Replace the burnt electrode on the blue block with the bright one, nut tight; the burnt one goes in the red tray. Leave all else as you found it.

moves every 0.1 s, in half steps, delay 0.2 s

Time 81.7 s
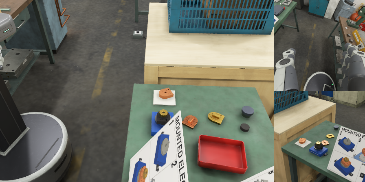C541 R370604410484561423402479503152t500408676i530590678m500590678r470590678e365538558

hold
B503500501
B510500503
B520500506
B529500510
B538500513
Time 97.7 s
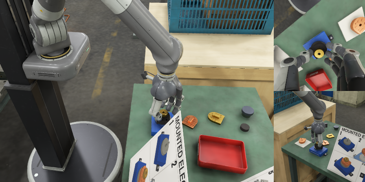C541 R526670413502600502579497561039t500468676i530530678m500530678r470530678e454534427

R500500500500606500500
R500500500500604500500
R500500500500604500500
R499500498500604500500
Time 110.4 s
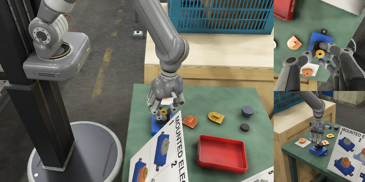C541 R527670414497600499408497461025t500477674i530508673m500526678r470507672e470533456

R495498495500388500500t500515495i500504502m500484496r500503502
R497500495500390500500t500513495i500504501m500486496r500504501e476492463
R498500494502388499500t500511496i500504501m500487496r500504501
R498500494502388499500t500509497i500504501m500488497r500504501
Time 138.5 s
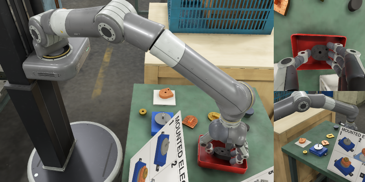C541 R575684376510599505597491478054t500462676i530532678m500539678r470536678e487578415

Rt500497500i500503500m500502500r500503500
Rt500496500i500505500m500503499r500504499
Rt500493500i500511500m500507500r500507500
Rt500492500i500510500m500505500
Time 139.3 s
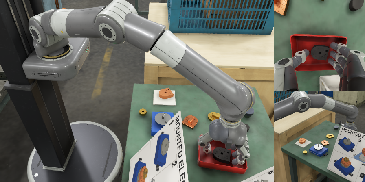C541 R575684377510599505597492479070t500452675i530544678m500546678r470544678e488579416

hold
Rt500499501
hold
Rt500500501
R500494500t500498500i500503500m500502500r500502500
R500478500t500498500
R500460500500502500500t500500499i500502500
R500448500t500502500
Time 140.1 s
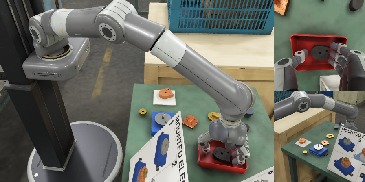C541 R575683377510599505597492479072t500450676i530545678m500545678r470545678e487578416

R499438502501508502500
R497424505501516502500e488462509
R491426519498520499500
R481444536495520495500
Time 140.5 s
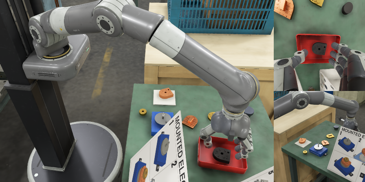C541 R575671377509599505596492474072t500451676i530546678m500546678r470546678e485570418

R474458550494518491500
R470470556492518486500
R466480559491518482500
R463488564490518480500
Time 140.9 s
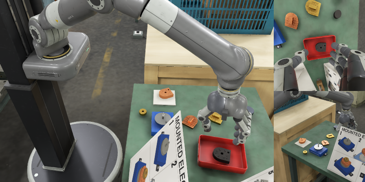C541 R571659385516599498590485460072t500451676i530546678m500547678r470546678e476550426

R461490571488518478500
R459492577490520478500
R454492589500524485500
R449494601509524494500
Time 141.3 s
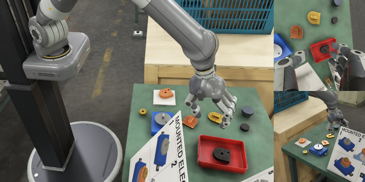C541 R563656400531594487580467449072t500451676i530546678m500547678r470546678e465533440

R448498605512524497500
R446500606515524500500
R451504600517524508500
R455508593517524516500
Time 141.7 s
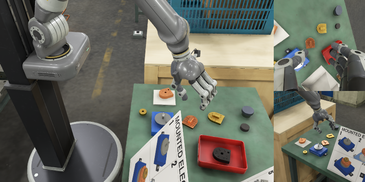C541 R552655422535593486566465433072t500451676i530546678m500547678r470546678e456524455

R461510587517524524500
R464512582516522529500
R465518578515522531500
R468526573512522530500
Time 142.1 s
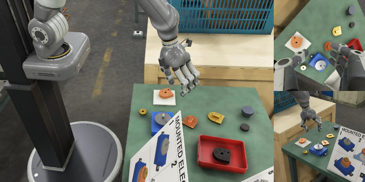C541 R541657443521598492555482419072t500451676i530546678m500547678r470546678e456523462

R475546561508522521500
R482564542503520510500e543524505
R489566522501516504500
R497554505501512502500
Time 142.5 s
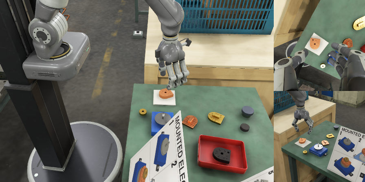C541 R534665458503600497542496409072t500451676i530546678m500547678r470546678e464527465

R500530500
hold
hold
hold
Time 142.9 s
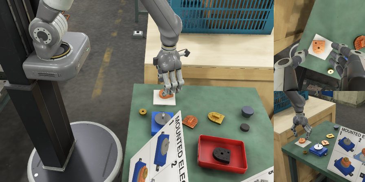C541 R533675459501600497535497406072t500451676i530546678m500547678r470546678e469530465

R502520499
R502538499
R502536499
R500528500
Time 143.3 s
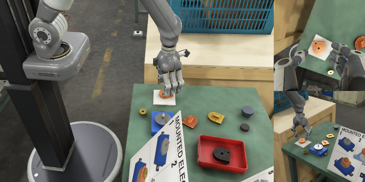C541 R533677459501600497535497406072t500451676i530546678m500547678r470546678e472532465

R500524500
R500524500
R500514500
hold
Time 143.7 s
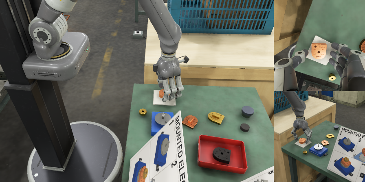C541 R534684459501600497535497406072t500451676i530546678m500547678r470546678e476535465

hold
Rt500508500i500492500m500491500r500492500
Rt500512500i500488500m500488500r500488500
Rt500512500i500488500m500488500r500488500
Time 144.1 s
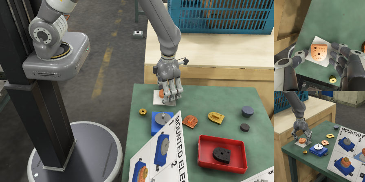C541 R534685459501600497535497406072t500451676i530546678m500547678r470546678e476535465

Rt500503500i500499500m500499500r500499500
Rt500513497i500494499m500493499r500493499
Rt500526492i500488497m500487497r500488497
Rt500535487i500482496m500481495r500482495
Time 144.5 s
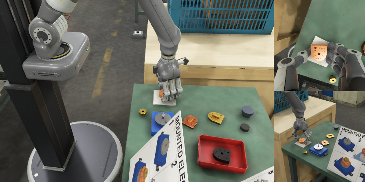C541 R534685459501600497535497406053t500461676i530536678m500537678r470536678e476535465

hold
R502490493t500534487i500484496m500481495r500490498
R504476493t500532489m500482496r500495500
R502458491500504500500t500530490i500486497m500483496r500496500
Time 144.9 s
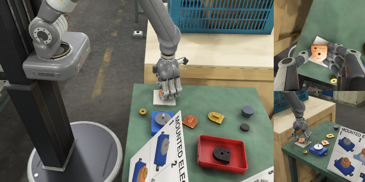C541 R533685460501600497535497406046t500464675i530531677m500533677r470523675e476535465

R499448498500512500500t500526492
R500436500500534500500t500522493i500486497m500483496r500495499
R500424500500560500500t500520494m500484496r500497499
R495422481499580498500t500518495i500488497m500485496r500498499
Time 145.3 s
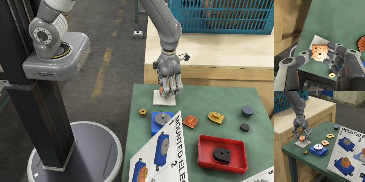C541 R533676459501600497527497404045t500466675i530533678m500535678r470524676e469530467

R491430451500590494500t500517495m500486496
R485448423501594489500i500489497
R482470403501594489500t500516496m500487497r500499500
R480486396502592493500
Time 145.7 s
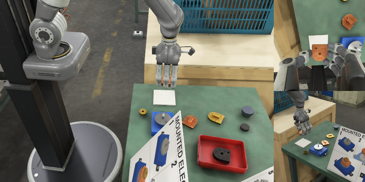C541 R532660452503600497465498406046t500466675i530533678m500535678r470525676e458524469

R484496395503590497500
R485502400505586503500e527516476
R487506412505578509500e538524473
R489510430505566511500e542526478
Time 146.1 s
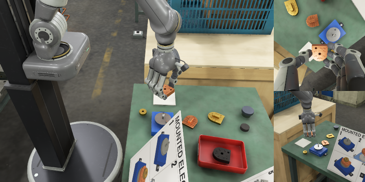C541 R528658429505600497412503452046t500466675i530533678m500535678r470525676e460525465

R492516448504550507500
R495520466501536504500
R498522486498526501500
R499518498498516501500
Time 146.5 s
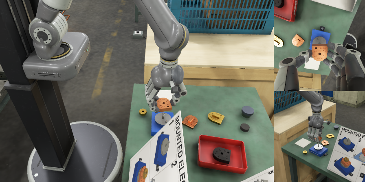C541 R526662414497600501400497497046t500466675i530533678m500535678r470525676e468530461

Rt500515496i500490498
hold
hold
hold
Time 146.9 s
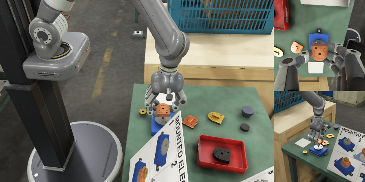C541 R526665413497600500400497508046t500466675i530533678m500535678r470525676e470531461

R502504499500504500500
R504508499500510500500
R504506499
R502502499
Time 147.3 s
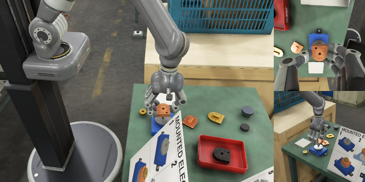C541 R526666413497600500401497510046t500466675i530533678m500535678r470525676e471532461

R498502501
R498504501
R500506500
R500504500
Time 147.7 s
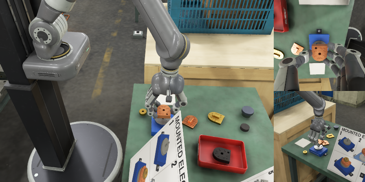C541 R526667413497600500401497512046t500466675i530533678m500535678r470525676e472533461

R500502500
hold
hold
hold
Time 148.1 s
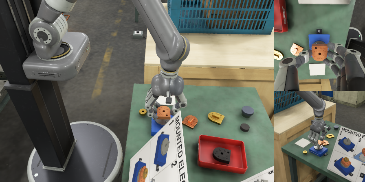C541 R526668413497600500401497512046t500466675i530533678m500535678r470525676e473533461

R500502500
R500508500
R500512500
R500514500
R498512501
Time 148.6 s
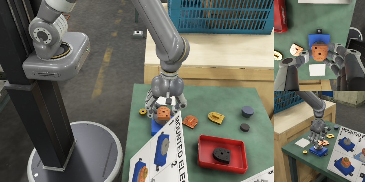C541 R527670413497600500401497512046t500466675i530533678m500535678r470525676e474534460

R499512502
R499518502
R500518500
R500508500
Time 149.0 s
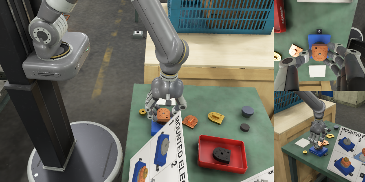C541 R526673414497600501401497512046t500466675i530533678m500535678r470525676e476536460

R500504500
hold
hold
R500504500t500511498i500492498m500490498
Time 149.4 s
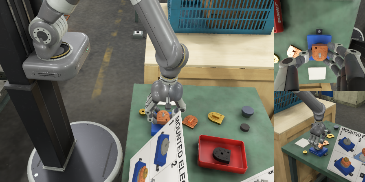C541 R527675413497600500401497512046t500466675i530533678m500535678r470525676e476536459

Rt500504500i500497500m500497500r500499500
Rt500499500i500501500m500501500r500501500
Rt500498500i500502500m500502500r500502500
Rt500497500i500503500m500503500r500504500
Rt500496500i500504500m500504500r500505500
Rt500491500i500508500m500508500r500514501
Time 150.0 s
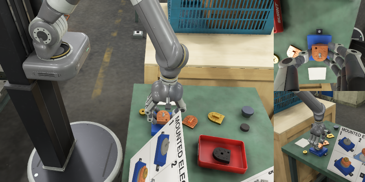C541 R527676413497600500401497512051t500463676i530535678m500538679r470527677e477537459

Rt500490500i500506500m500504500r500513501
Rt500494500
Rt500498500r500505501
hold
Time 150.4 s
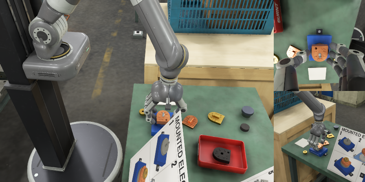C541 R527676413497600500401497512065t500455676i530542678m500543679r470540678e477537459

hold
R500482500
R500464500
R498452501500494500500
R495448504500484500500
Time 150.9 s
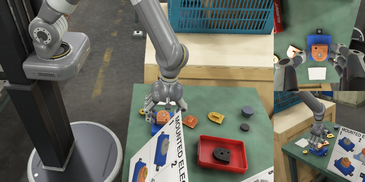C541 R527673413497600500401497512065t500455676i530542678m500543679r470542678e475535460

R476452519500462500500
R452464538500440500500
R430482556500424500500
R421504567501416502500
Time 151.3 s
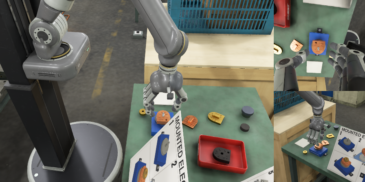C541 R523663416497600500401497490065t500455676i530542678m500543679r470542678e464527462

R434534555501420502500
R458558534501428502500
R481562515501442502500
R495552505502456499500
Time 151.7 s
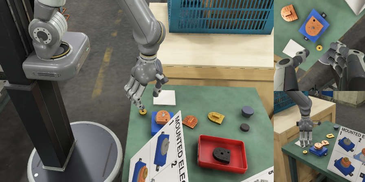C541 R508666429498600497425497434065t500455676i530542678m500543679r470542678e455523463

R499530502502476499500
hold
hold
hold
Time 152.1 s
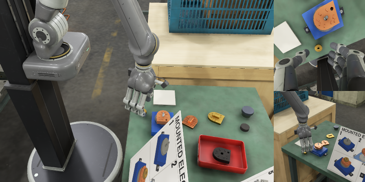C541 R506676430498600498446497416065t500455676i530542678m500543679r470542678e459525460

R499518498t500504500i500496500m500495500r500495500
R499536498t500511500i500495500m500489500
R502538499i500495500m500494500r500495500
R502530501t500505500i500495500m500494500r500494500
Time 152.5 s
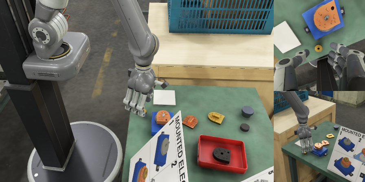C541 R506678430498600498446497416061t500456676i530541678m500541679r470540678e463527459

R500524500t500504500i500495500r500494500
R500522500t500501500i500499500r500499500
R500514500t500507499i500498499m500496499r500498499
Rt500501500i500498500m500499500r500498500
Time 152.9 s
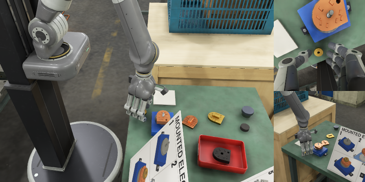C541 R506685430498600498445497416046t500464676i530535678m500533679r470534678e467530457

Rr500498500
hold
Rt500504500i500497500m500495500r500496500
Rt500511500i500488500m500488500r500488500
